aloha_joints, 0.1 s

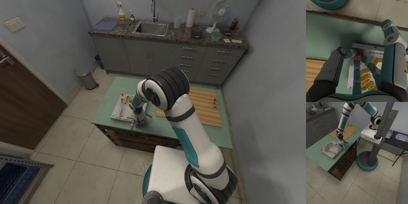R joints -50 42 108 -4 27 8, 392 387 880, 5 1 -100, 69 72 4, 10, tips 0 -13 145, 89 -29 145, 8 12 146, -7 10 146, -89 -29 145. Torso joints 764. Base. Head 12 54. Camera 12 203 1700, 57 12 -81, 20 -98 0
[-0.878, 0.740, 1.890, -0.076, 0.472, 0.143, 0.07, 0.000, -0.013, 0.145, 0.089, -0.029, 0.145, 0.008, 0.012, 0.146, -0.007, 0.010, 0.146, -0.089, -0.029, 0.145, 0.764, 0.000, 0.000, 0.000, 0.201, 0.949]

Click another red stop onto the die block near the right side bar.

[-0.881, 0.765, 1.881, -0.081, 0.456, 0.151, 0.00, 0.001, 0.011, 0.129, 0.089, -0.029, 0.145, -0.004, -0.011, 0.129, 0.003, -0.005, 0.135, -0.089, -0.028, 0.146, 0.763, 0.000, 0.000, 0.000, 0.202, 0.949]
